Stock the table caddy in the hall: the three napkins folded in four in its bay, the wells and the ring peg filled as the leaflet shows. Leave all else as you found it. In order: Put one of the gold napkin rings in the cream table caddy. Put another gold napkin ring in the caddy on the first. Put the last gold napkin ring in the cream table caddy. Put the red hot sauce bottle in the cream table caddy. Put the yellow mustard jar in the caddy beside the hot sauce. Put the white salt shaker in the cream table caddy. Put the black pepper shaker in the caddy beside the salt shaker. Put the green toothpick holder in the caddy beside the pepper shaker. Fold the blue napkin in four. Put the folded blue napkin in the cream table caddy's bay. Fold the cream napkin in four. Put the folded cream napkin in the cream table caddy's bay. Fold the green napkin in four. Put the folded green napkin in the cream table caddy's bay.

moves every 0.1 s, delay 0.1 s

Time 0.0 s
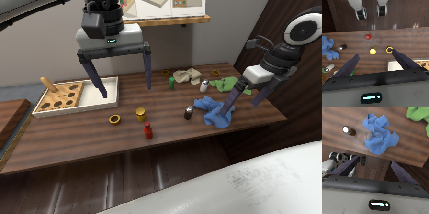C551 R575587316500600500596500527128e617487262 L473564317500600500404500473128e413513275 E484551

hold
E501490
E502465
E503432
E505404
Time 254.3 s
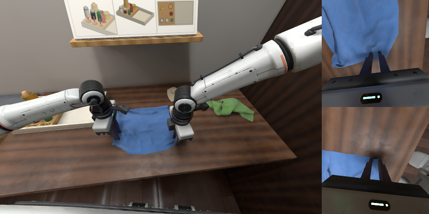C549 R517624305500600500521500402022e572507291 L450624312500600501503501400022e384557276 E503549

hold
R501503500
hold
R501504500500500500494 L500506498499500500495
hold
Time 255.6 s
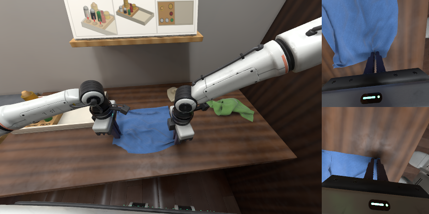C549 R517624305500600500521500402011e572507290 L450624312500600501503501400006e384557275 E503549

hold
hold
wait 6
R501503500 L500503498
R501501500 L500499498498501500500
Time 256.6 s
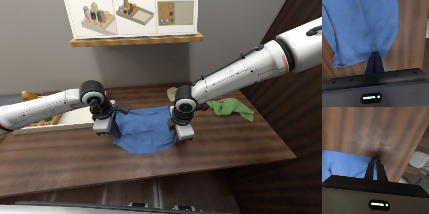C549 R517624305500600500521500402010e572507290 L450624312500600501503501400002e384557276 E503549

R501499500 L501493498
R501497500 L503486498
R500494500500500499500 L503481498
R500493501 L503480498
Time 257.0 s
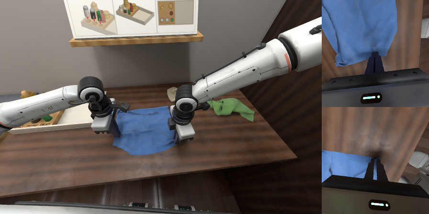C549 R518623305500600500521500402010e573506290 L450619311500600500503500400002e384556276 E503549

R500494501 L503480498499500500500
R500495500 L504480499
R500495500 L504480499
R500495500 L505480499
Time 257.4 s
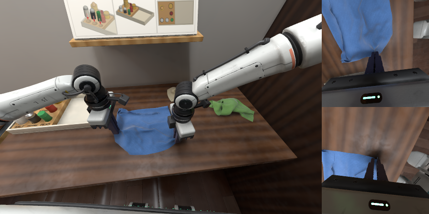C549 R517620305500600500521500402010e573505289 L452610310500600499503499400002e385553278 E503549

R500496500 L506480499
R500497500 L506481499
R500497500 L505482499e504488507
R500497500 L504484500e502483506
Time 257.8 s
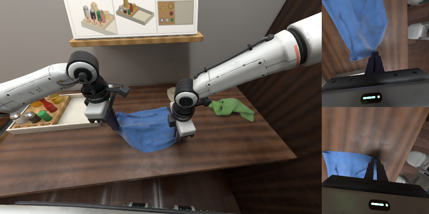C549 R517618305501600500521500402010e574504289 L454601310500600499503499400002e387551281 E503549

L504488500e501488504
R500499500 L503493500
L501497500
hold
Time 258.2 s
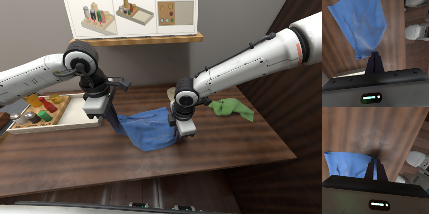C549 R518618305501600500521500402010e574504289 L456597310500600499502499400002e388546283 E503549

hold
hold
hold
hold
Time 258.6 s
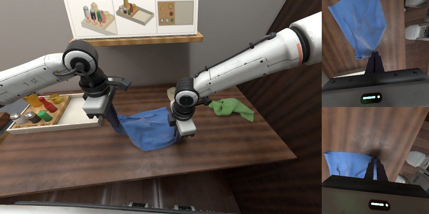C549 R518618305501600500521500402010e574504288 L456597310500600499503499400002e388546283 E503549

hold
hold
hold
hold
L501498502500500498500
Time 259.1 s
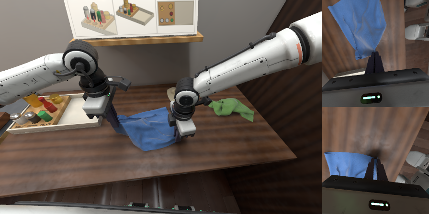C549 R518618305501600500521500402010e574504288 L456597310500600499503499400002e388546283 E503549

L503495504501500497500
L505492506502500494500
L507489508502500492500
L508487510502500491500
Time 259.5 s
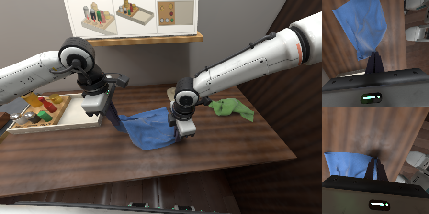C549 R518618305501600500521500402010e574504288 L457595311505600500503500400002e387545282 E503549

L508487512503499491500
L508492513502499492500
L509498513501500494500
L509504514
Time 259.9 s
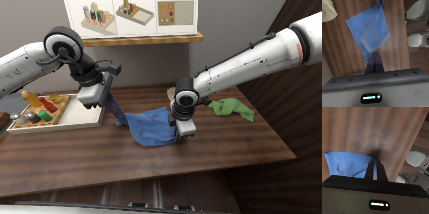C549 R518618305501600500521500402010e574504289 L461590317519598503504503400002e385545281 E503549

L508508516501500499500
L507510516
L507510515
L507510514
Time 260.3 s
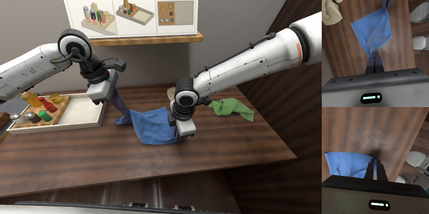C549 R518618305501600500521500402010e574504289 L465593324521598503503503400002e389547284 E503549

L506509512
L504506509
L503504506
hold
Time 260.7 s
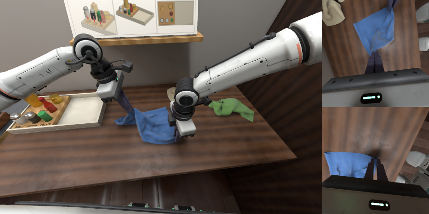C549 R518618305501600500521500402010e574504288 L467596328521598504503503400002e392548286 E503549

hold
hold
hold
hold
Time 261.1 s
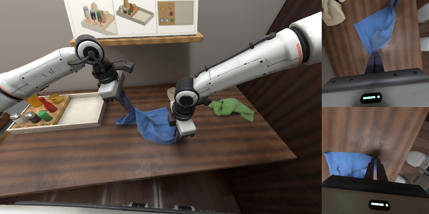C549 R518618305501600500521500402010e574504289 L467597329521598504503503400002e392549286 E503549

hold
hold
hold
hold
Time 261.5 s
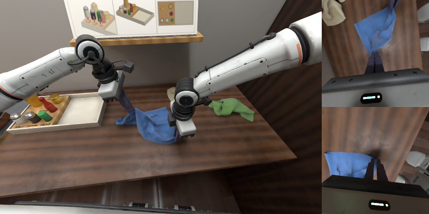C549 R518618305501600500521500402010e574504289 L467597329521598504503503400002e392549286 E503549

hold
hold
R499496500500501501500 L498498498
R499490500499501502500 L497495495500499499500
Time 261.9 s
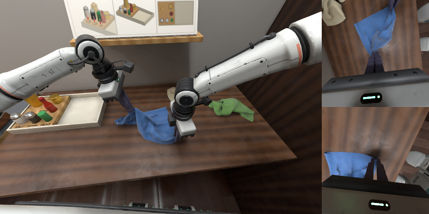C549 R518618305500600500520500402010e574504288 L467597329521598504503503400002e392549286 E503549

R498482500499502503500 L494491490500499498500
R498476501499502505500 L492488487499499498500
R497471500499503506500 L491486484499498497500
R497469501499503506500e518489488 L490485483499498497500
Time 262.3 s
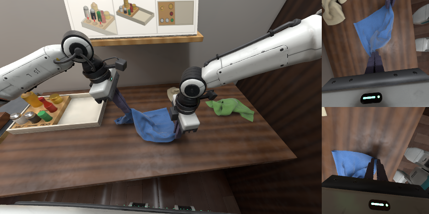C549 R516607305493600499517500401010e582500285 L464592323524597504506503400002e386547282 E503549

R496468501499503506500e517489487 L489484483499498497500
R496468501499503506500e517492488 L489484483498498497500
R497468501499503506500e518493488 L490484483499498497500
R498468501499502506500e517494488 L491482484500499497500
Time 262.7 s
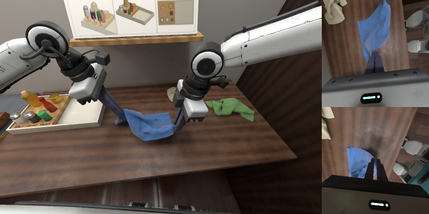C549 R515594306485599499513501401010e587496280 L459585316528596504509501400002e381545277 E503549

R498468501500501507500e518495487 L492479486500499496500
R499468501501501507500 L493477488501499496500
R499468500502500507500 L495474489503500496500
R500469499502499507500 L495472490504501496500
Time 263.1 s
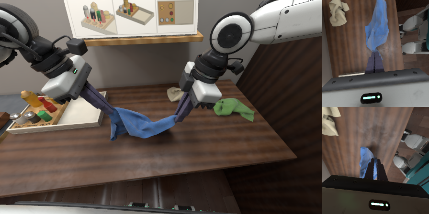C549 R514580306474597500510503401010e595494274 L456575310533594506511503401002e375542270 E503549

R500468500503500507500 L495471490504501496500
R499468500503500507500 L496471490504500496500
R500468500503499507500 L496471490504500496500
R500468500502499507500e513498486 L496472490503501496500
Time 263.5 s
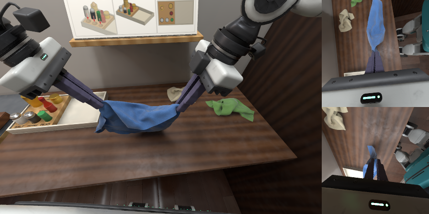C549 R514563306462593505511509401010e605493266 L454561305540591513510510401002e371537263 E503549

R500467501502499507500e511497486 L496472490503501496500
R500468501503500507500 L495472491504501496500e494491489
R500470500503500506500 L496473491504500496500e495491488
R500473499502499506500 L497476491503500497500e496494491
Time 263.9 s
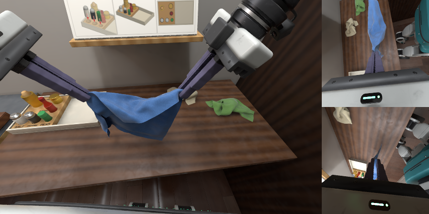C549 R514551306454588508510514402010e609493262 L452550302545588517510515402002e369534259 E503549

R500480500501499505500 L497483494502500498500e497496494
R500488501501500503500 L498488497502500498500
R500494500
R500498500 L500499499
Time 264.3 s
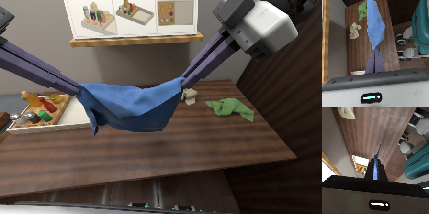C549 R514543306449585510510517402010e612493259 L451543299548585521511518402002e367532256 E503549

hold
hold
hold
hold
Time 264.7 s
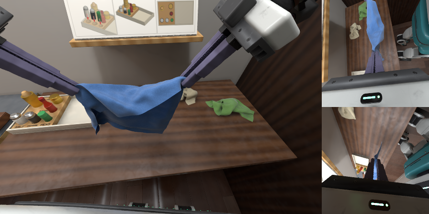C549 R514543306449585510510517402010e612493259 L451543299548585521511518402002e367532256 E503549

hold
hold
hold
hold
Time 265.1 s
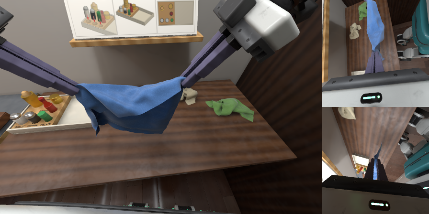C549 R514543306449585510510517402010e612493259 L451543299548585521511518402002e367532256 E503549

hold
hold
hold
hold
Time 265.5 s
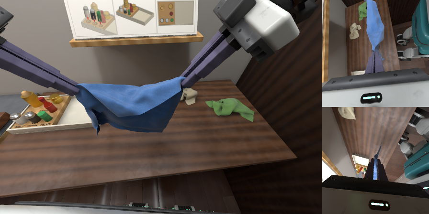C549 R514543306449585510510517402010e612493259 L451543299548585521511518402002e367532256 E503549

hold
hold
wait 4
L499500500
R502500500 L498500500
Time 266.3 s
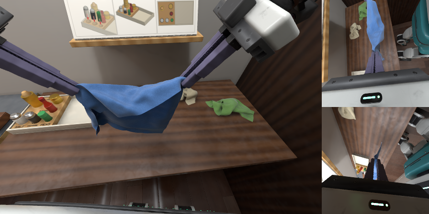C549 R514543306449585510510517402010e612493259 L451543299548585521511518402002e367532256 E503549

R503500500 L497500500
R503500500 L497500500
R503500500 L497500500
R503500500 L497500500
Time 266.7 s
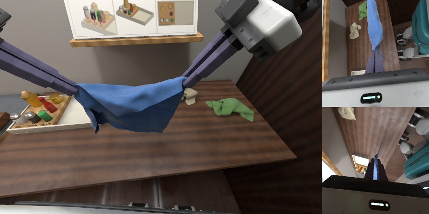C549 R515543306449585510510517402010e612494258 L450543299548585521511518402002e367532254 E503549

R503500500 L497499500500501500500
R503500501 L497499500
R503500501 L497500499
R503500500 L496501499
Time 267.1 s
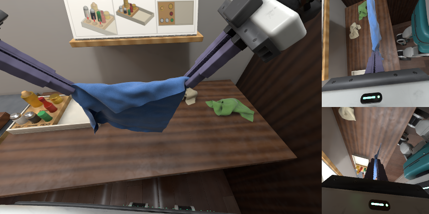C549 R517543306449585510510517402010e613494258 L448543299548585520510518402002e366532254 E503549

R503500500 L496500500
R503500500 L497500500
R503500500 L498500500
R502500500 L498500500
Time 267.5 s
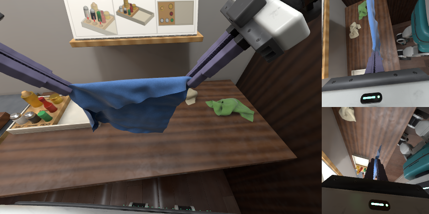C549 R518543306449585510510517402010e614495257 L447543299548585520510518402002e366532252 E503549

hold
L501500500
L501500500
R500500500
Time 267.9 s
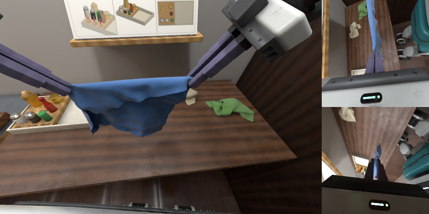C549 R518543306449585510510517402010e614495257 L447543299548585520510518402002e366532252 E503549

hold
hold
hold
hold
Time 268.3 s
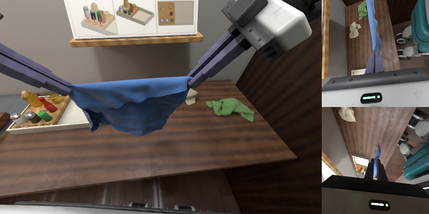C549 R518543306449585510510517402010e614495257 L447543299548585520510518402002e366532252 E503549

hold
hold
hold
hold
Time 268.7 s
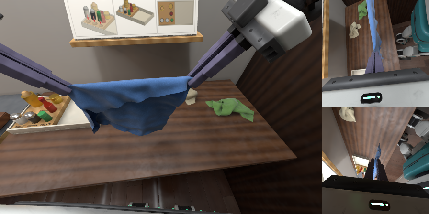C549 R518543306449585510510517402010e614495257 L447543299548585520510518402002e366532252 E503549

hold
hold
hold
hold
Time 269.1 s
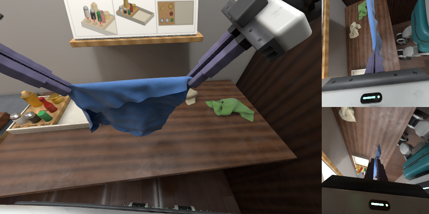C549 R518543306449585510510517402010e614495257 L447543299548585520510518402002e366532252 E503549

hold
hold
hold
hold
hold
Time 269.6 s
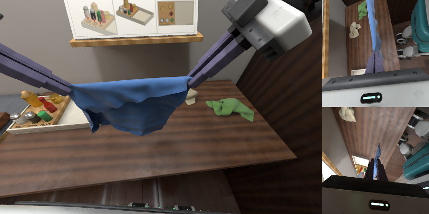C549 R518543306449585510510517402010e614495257 L447543299548585520510518402002e366532252 E503549

hold
hold
R499501504501500500500 L500501504
R499503508502500500500 L499503508501500501500
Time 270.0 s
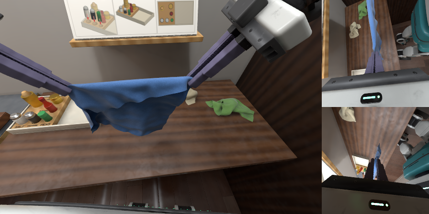C549 R518543306449585510510517402010e614495257 L447543299548585520510518402002e366532252 E503549

R498505514503500499500 L499506514503499501500
R497507518504500499500 L499507518504499502500
R496508521505500499500 L498508521504500502500
R496509524505500499500 L498509524504499502500
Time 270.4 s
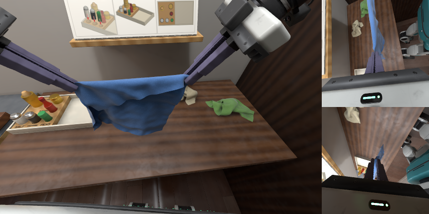C549 R517546313450585514511522403010e612495260 L446546306546586524510522403002e366533254 E503549

R496509524505501499500 L498509524505499502500
R497510523505501499500 L498509523505499502500
R497511522505500499500 L498511521505499502500
R497513520504500499500e492500508 L499514520504499502500
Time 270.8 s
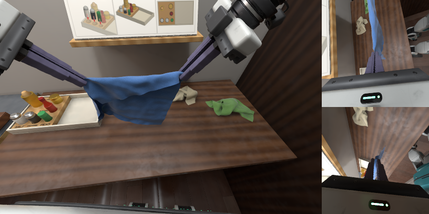C549 R516550323451585520511529405010e609496264 L445550316543585530510528405002e368535257 E503549

R498515518504501499500 L499516518503499502500
R498517516503501499500 L498518516502499502500
R498519513502501499500 L498519514502500502500
R499520511501501498500 L498520510501500502500
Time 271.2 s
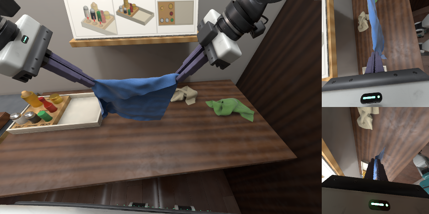C549 R515557331453585524510533406010e606497268 L445557324540585533510532406002e368537258 E503549

R500521504500501498500 L499520504500499502500
R500521498499501498500 L500521498499499502500
R501521492498501498500 L501521492497499501500
R502522489497500497500e498500502 L501522488496499501500
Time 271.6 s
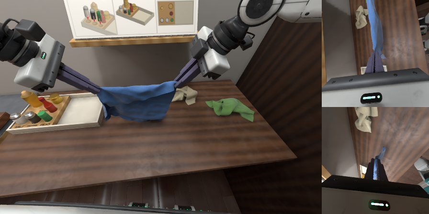C549 R515566332456586525510532406010e604499271 L445567325538587533510532406002e368539258 E503549

R502522488497500497500e497499502 L502522488496500502500
R501521487497501498500 L502521487496500502500
R501520485496501498500 L502519485496499501500
R502518483496500498500 L502517482496499501500
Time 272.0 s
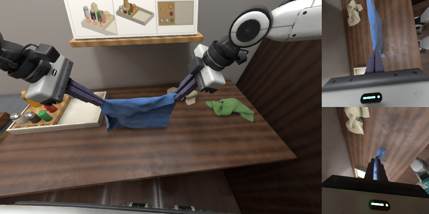C549 R515577326460589520510526404010e604500272 L446577318535590527511525404002e367540254 E503549

R503515480495500498500 L502515480495500500500
R503514479495500499500 L502514479495500500500
R503513478495500499500 L502513478495500500500
R503513478495500499500e501499498 L503513478495500500500
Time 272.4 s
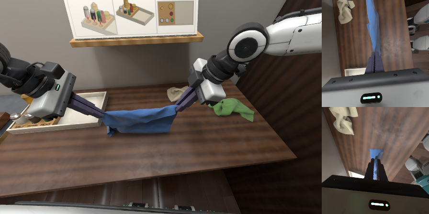C549 R516583318462591514511520403010e605500272 L446583310535591522511519403002e366540251 E503549

R502513478495500498500 L503513478495500500500
R502513478495500498500 L502513478495500501500
R503513478495500498500 L502513478494500501500
R503513479495500499500 L503513478494500500500
